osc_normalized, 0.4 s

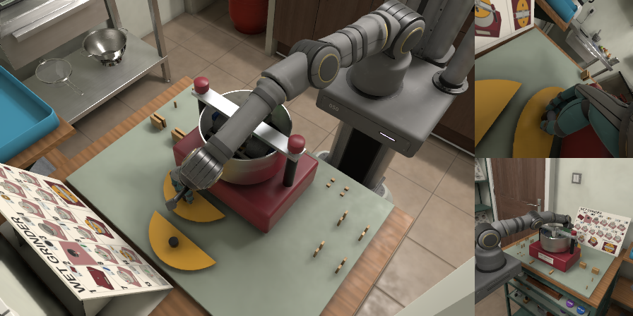R 607 -179 42, 3 13 -99, -26 -96 -13, 18, tips 13 22 105, 20 53 106, 5 54 105. Base. Camera 883 211 828, -45 -38 -81, -64 76 0

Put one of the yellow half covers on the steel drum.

[0.000, 0.000, 0.000, 0.000, 0.000, 0.000, 0.98, 0.005, 0.080, -0.029, -0.004, -0.029, -0.014, 0.000, -0.024, -0.016, 0.000, 0.000, 0.000]
